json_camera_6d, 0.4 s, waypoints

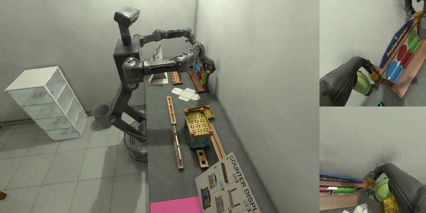R 390 -285 1288, 7 72 69, 95 16 -27, 33, tips 13 23 124, 24 71 126, 6 71 125, -10 41 58, -22 40 53. L 354 -489 1502, 9 72 69, -95 -14 28, 33, tips 15 -23 124, 24 -71 125, 6 -71 126, -10 -42 58, -21 -40 53. Base. Camera 925, -8 -72 -69
{"right": {"position": [0.390, -0.285, 1.288], "rotation": [0.302, -0.674, 0.674, 0.951, 0.159, -0.267], "gripper": 0.033, "thumb": [0.013, 0.023, 0.124], "index": [0.024, 0.071, 0.126], "middle": [0.006, 0.071, 0.125], "ring": [-0.010, 0.041, 0.058], "little": [-0.022, 0.040, 0.053]}, "left": {"position": [0.354, -0.489, 1.502], "rotation": [-0.298, 0.677, -0.673, -0.950, -0.144, 0.276], "gripper": 0.033, "thumb": [0.015, -0.023, 0.124], "index": [0.024, -0.071, 0.125], "middle": [0.006, -0.071, 0.126], "ring": [-0.010, -0.042, 0.058], "little": [-0.021, -0.040, 0.053]}, "base": [0.000, 0.000, 0.000]}

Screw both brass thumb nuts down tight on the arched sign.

{"right": {"position": [0.389, -0.284, 1.287], "rotation": [0.001, -0.690, 0.724, 0.998, -0.048, -0.047], "gripper": 0.034, "thumb": [0.014, 0.023, 0.125], "index": [0.024, 0.071, 0.126], "middle": [0.006, 0.072, 0.125], "ring": [-0.010, 0.041, 0.063], "little": [-0.022, 0.040, 0.057]}, "left": {"position": [0.354, -0.489, 1.501], "rotation": [-0.004, 0.693, -0.721, -0.996, 0.058, 0.061], "gripper": 0.034, "thumb": [0.015, -0.023, 0.125], "index": [0.024, -0.071, 0.125], "middle": [0.006, -0.072, 0.126], "ring": [-0.010, -0.041, 0.064], "little": [-0.022, -0.040, 0.057]}, "base": [0.000, 0.000, 0.000]}
